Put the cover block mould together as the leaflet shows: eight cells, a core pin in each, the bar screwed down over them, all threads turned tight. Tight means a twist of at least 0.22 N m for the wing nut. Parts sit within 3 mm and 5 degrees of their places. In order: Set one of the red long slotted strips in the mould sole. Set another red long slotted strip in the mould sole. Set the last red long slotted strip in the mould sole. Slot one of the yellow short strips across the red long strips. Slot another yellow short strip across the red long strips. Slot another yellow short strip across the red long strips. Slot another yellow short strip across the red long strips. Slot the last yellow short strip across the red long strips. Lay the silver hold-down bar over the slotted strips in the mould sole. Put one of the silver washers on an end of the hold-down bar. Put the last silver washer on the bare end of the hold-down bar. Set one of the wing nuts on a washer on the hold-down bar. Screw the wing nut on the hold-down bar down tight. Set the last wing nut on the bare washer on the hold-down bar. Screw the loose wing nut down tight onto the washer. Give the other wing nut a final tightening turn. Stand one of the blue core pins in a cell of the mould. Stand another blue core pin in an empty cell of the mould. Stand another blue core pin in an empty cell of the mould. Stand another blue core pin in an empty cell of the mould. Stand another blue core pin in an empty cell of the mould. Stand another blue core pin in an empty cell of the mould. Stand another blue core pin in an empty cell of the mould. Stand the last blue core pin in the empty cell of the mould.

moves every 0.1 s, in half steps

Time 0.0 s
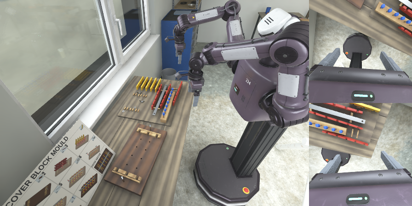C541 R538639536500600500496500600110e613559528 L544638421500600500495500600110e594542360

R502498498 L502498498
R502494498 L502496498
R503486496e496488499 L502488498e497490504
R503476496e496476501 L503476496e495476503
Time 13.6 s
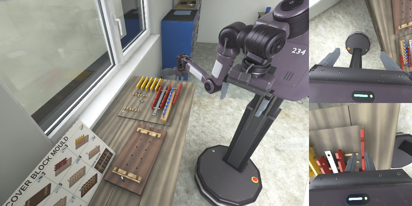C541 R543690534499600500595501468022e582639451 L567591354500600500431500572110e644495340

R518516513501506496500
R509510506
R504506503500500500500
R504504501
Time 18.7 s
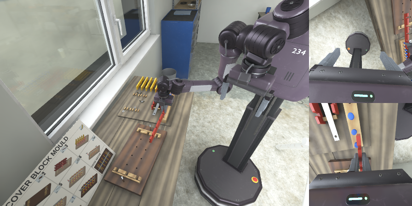C541 R505678434500600501593500464008e594639450 L567591354500600500431500572110e644495340

R461498403498502502500
R461496403
R463496401
R463500401
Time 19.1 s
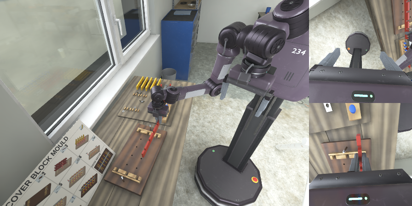C541 R496678413500600501593500463008e580639446 L567591354500600500431500572110e644495340

R463506403
R469522416
R477542438
R488548462
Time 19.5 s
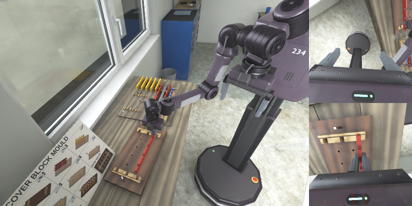C541 R490685396500600501593500463008e570637437 L567591353500600500431500572110e645495340

R497540481
R501528494
R502516500
R502508500
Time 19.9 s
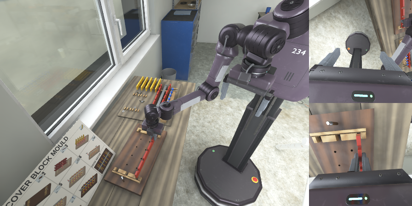C541 R489691395500600500593500463008e570637434 L567591354500600500431500572110e645495340

hold
R502500500
hold
R504498501
hold
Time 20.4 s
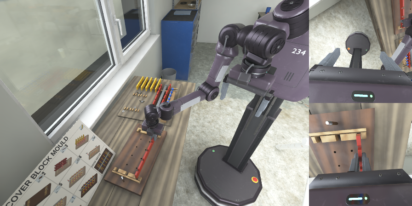C541 R489691395500600500593500463008e570637434 L567591354500600500431500572110e645495340

hold
R504504501
R504510501498502500500
R504516501
R502518500
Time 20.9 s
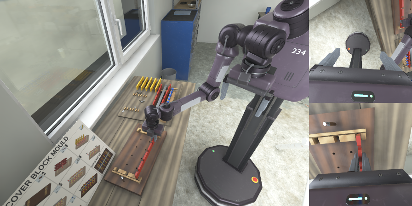C541 R489694395500600499592499462008e571637433 L567591354500600500431500572110e645495340

R502516500
R504514501500500500500
R502506498
R502500498
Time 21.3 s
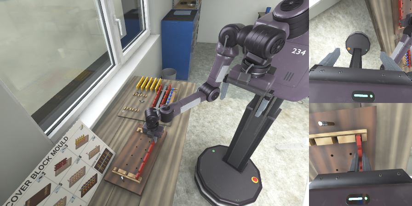C541 R489697395500600500593500462008e571637433 L567591354500600500431500572110e645495340

hold
hold
R504500501500500500512
hold
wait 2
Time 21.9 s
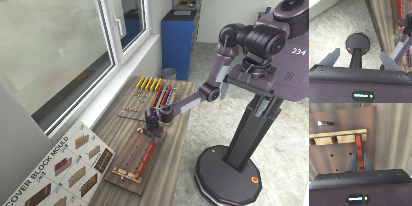C541 R489697395500600500593500463020e571637433 L567591354500600500431500572110e644495340

hold
R502496500
R502494500
R502488500
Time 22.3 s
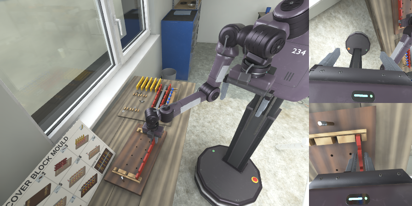C541 R489697395500600500593500462020e571637433 L567591354500600500431500572110e644495340

R502480500
R502474500
R505462509500500500503
R508446526
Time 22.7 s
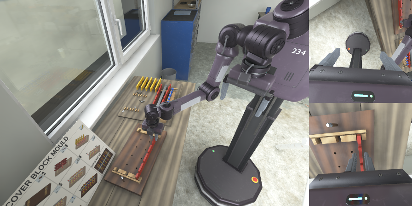C541 R489690396500600500593500463020e571637435 L567591354500600500431500572110e645495340

R514448553
R520466582
R525482599500498500500
R526492603
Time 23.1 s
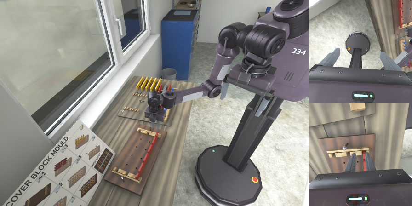C541 R493683415500600499593500463023e577638443 L567591354500600500431500572110e645495340

R526496605
R524498603
R524498603502498500500e538502506
R524498605
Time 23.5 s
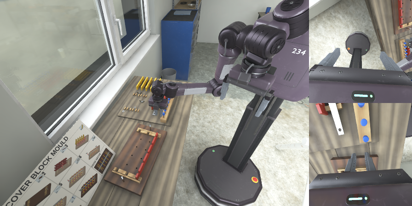C541 R498683438500600500593500464023e587639446 L567591354500600500431500572110e644495340

R526498605500498500500
R526496605
R524498605
R522498603502498500500
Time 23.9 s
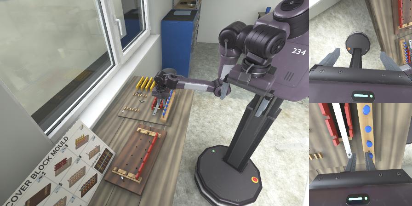C541 R503683461500600499594500465023e591639445 L567591354500600500431500572110e644495340

R524498603
R526496605
R524496603
R524496605502498500500
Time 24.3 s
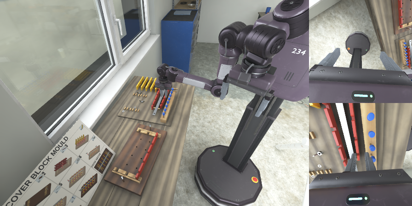C541 R508683485500600499594500466023e589639444 L567591354500600500431500572110e644495340

R525506601
R522518594
R518530576
R513540547
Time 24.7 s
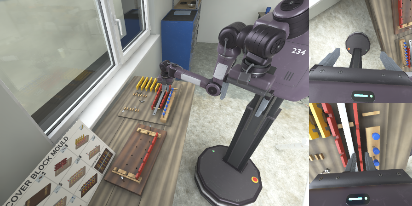C541 R512688503500600500594500466023e584639447 L567591354500600500431500572110e644495340

R509538522
R505528509
R503516505500498500500
R502510500
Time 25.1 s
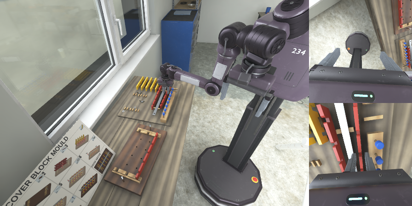C541 R513694505500600499594500467023e582639448 L567591354500600500431500572110e644495340

R502506500
hold
R502500500
R502500498
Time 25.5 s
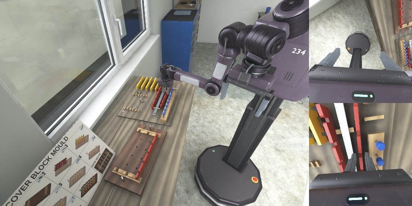C541 R513695505500600500595500467023e582639448 L567591354500600500431500572110e644495340

hold
hold
hold
R504514501
R504528501
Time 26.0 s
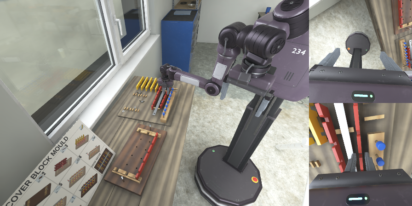C541 R513696505500600500594500467023e582639448 L567591354500600500431500572110e644495340

R502524500
R502512500502500500500
hold
hold
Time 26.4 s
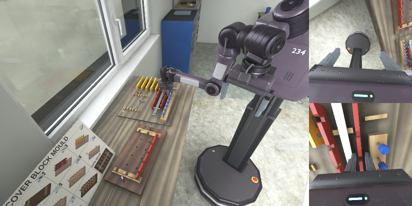C541 R513700505500600500595500467023e582639447 L567591354500600500431500572110e644495340

hold
R502500498500500500477
hold
hold
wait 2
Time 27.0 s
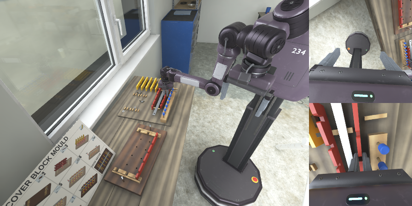C541 R513700505500600501594500467009e582639447 L567591354500600500431500572110e644495340

hold
R502494500
R502488500
R502482500
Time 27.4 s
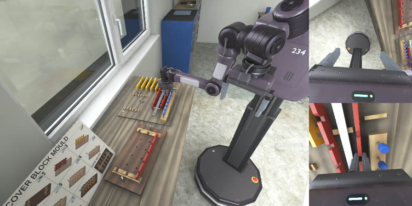C541 R513699505500600500595500467008e582639447 L567591354500600500431500572110e644495340

R502476500
R503460496
R500438490
R491432470
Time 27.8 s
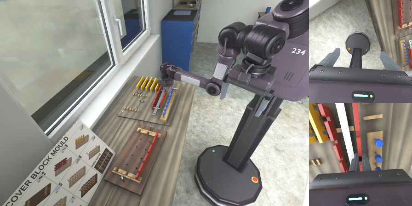C541 R512690504500600501594500467008e583639448 L567591354500600500431500572110e644495340

R479438440498502500500
R473456417
R468476406
R467490402
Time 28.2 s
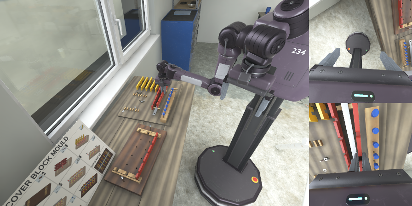C541 R506681487500600500594500466008e586639448 L567591354500600500431500572110e644495340

R467494402500502502500e501500492
R467496402e495500493
R465494401e486500498
R465494401e480500501
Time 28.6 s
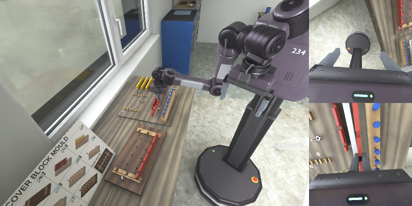C541 R498680466500600501594500465008e586639447 L567591354500600500431500572110e644495340

R465494401e472498500
R467494402500502500500e466498497
R467494402
R467494402
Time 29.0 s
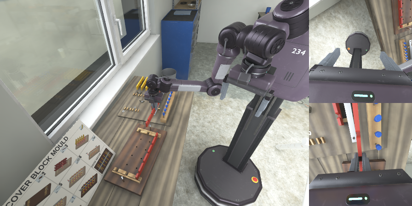C541 R490679443500600501593500465008e579639447 L567591354500600500431500572110e645495340

R465492401
R465492401
R467492402498502502500
R467494402
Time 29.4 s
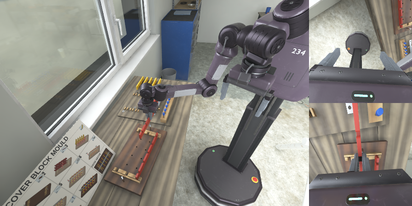C541 R482678421500600500593500464008e569637442 L567591354500600500431500572110e645495340

R465494401
R467492402500502500500
R467492402
R467498402
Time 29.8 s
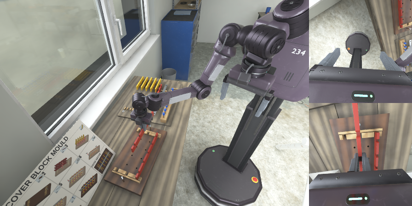C541 R474678399501600501593500463008e557632433 L567591354500600500431500572110e645495340

R468510404
R474526419
R483546443
R493550467
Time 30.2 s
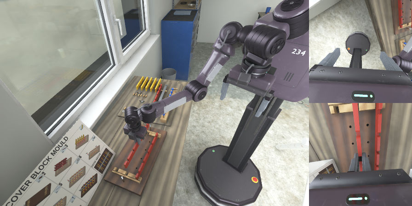C541 R468684382501600501593500463008e549624421 L567591353500600500431500572110e645495340

R498540486
R503526496
R504516501
R504508501
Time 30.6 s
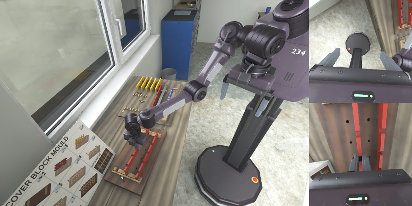C541 R467691380500600500593500463008e548623418 L567591354500600500431500572110e645495340

R504502501
R504500501
R504500501500502500500
hold
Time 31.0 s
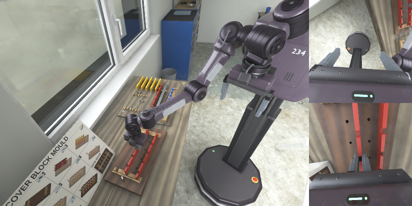C541 R467692380500600500593500462008e548623418 L567591354500600500431500572110e645495340

R504496501
hold
R504498501
R504502499
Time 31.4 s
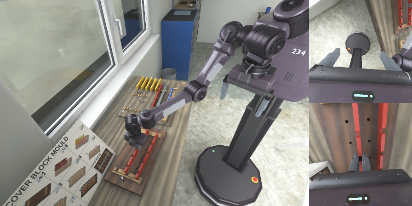C541 R467692380500600500593500462008e548623418 L567591354500600500431500572110e645495340

R504508499
R504516501
R502518500
R502514500
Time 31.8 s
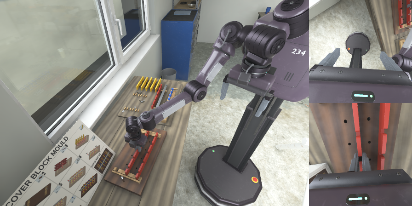C541 R467696380500600500593500462008e547622417 L567591354500600500431500572110e645495340

R502506500
R504500501
hold
hold
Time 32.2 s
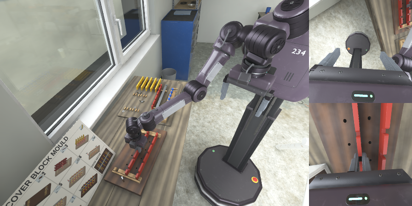C541 R467697380500600500593500462008e547622417 L567591354500600500431500572110e645495340

hold
hold
R504500503
hold
hold
R504502503500500500512
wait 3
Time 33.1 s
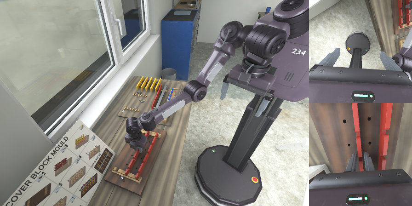C541 R467697380500600500593500462020e547622417 L567591354500600500431500572110e645495340

hold
hold
R504492499
R504486499
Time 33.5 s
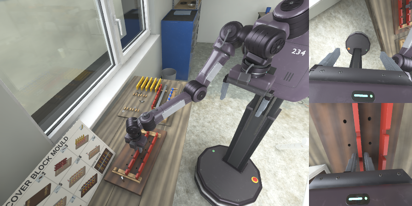C541 R467697380500600500593500462020e547622417 L567591354500600500431500572110e645495340

R504480501
R502472500
R508466513
R521466536
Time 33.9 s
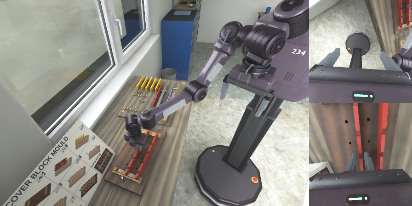C541 R467691381500600500593500462020e548623419 L567591354500600500431500572110e645495340

R533474560
R541484575
R542492579500502500500
R539498573
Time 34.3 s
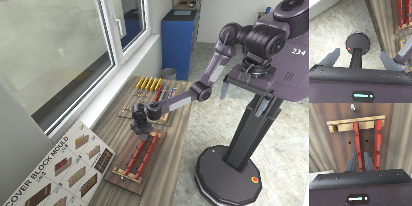C541 R475688396500600500592500462020e559632430 L567591354500600500431500572110e645495340

R532502556
R523506536
R513504520
hold
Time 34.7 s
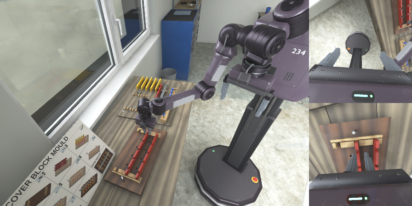C541 R480689405500600500592500461020e565635435 L567591354500600500431500572110e645495340

R502498502
hold
hold
hold
hold
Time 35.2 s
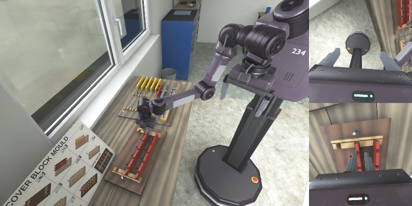C541 R480689405500600500592500461020e564635435 L567591354500600500431500572110e645495340

R502498498
hold
hold
hold
B500496503
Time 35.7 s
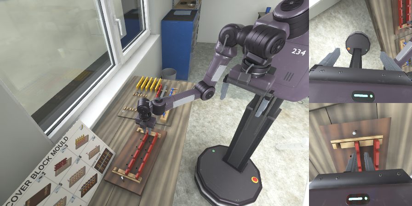C541 R480689405500600500592500461020e564635435 L567591354500600500431500572110e645495340

B500487512
B501474524
B502462534
B502456539
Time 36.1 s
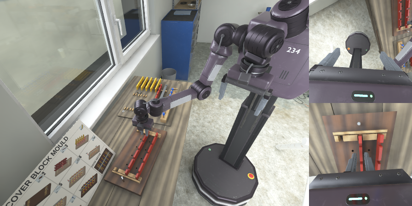C541 R474688401500600500595501468020e556635437 L565591355500600500426500568110e642495348

B502457539
B502463533
B501475523
B501489511
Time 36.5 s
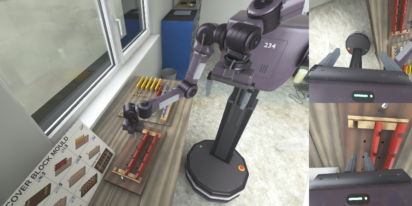C541 R462690397501600500597499477020e542635439 L557591361501600500420501560110e637495359

hold
hold
hold
hold
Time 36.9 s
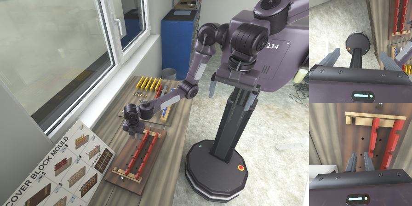C541 R464688395500600500597500478020e542635439 L559591359500600500420500560110e637495359

hold
hold
hold
hold
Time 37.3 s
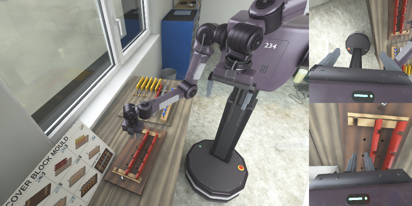C541 R463689396500600500597500477020e541635439 L558591360500600500420500560110e636495360

hold
R509498520
R514500543
R520500566
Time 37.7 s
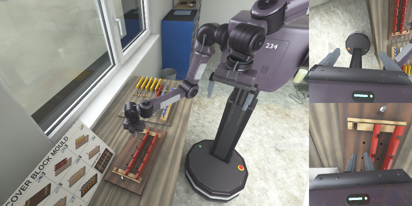C541 R464689400500600500597500477020e544636442 L558591359500600500420500560110e637495360

R526498581500502500500
R530498592
R533500598
R533502600
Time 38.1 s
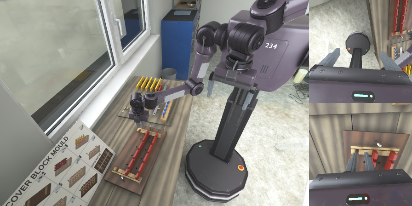C541 R470689420500600500597500477020e554639451 L558591360500600500420500560110e637495360

R531500600500502500500
R531500600
R533500600
R533500600
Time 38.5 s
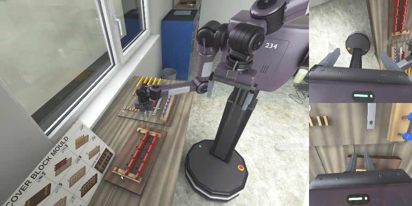C541 R476690442500600499597500476020e565639454 L558591360500600500420500560110e636495360

R531500598502502500500
R531500600
R531502600500502500500
R531502600
